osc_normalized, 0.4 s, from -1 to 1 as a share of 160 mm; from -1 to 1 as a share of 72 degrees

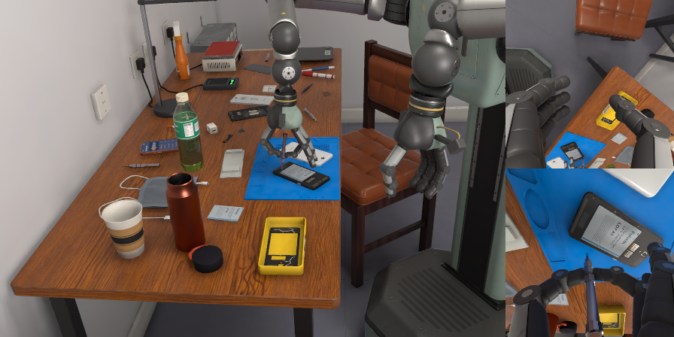R 497 -178 70, 14 9 -99, -81 59 -6, 5, tips 0 -13 129, 23 81 144, 0 10 131, -23 81 144. L 473 290 216, 18 1 -98, 98 -2 18, 52, tips 0 36 145, 23 -34 146, 0 -34 146, -23 -34 146. Base. Camera 1056 971 770, -33 -80 -49, -90 42 -8

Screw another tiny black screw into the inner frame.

[-0.088, 0.393, -0.024, 0.092, -0.181, -0.300, 1.00, 0.000, 0.000, 0.000, 0.000, 0.000, 0.000, 0.000, 0.000, 0.000, 0.000, 0.000, 0.000, 0.000, 0.004, -0.001, 0.000, 0.000, 0.000, 0.17, 0.000, 0.000, 0.000, 0.000, 0.000, 0.000, 0.000, 0.000, 0.000, 0.000, 0.000, 0.000, 0.000, 0.000, 0.000]
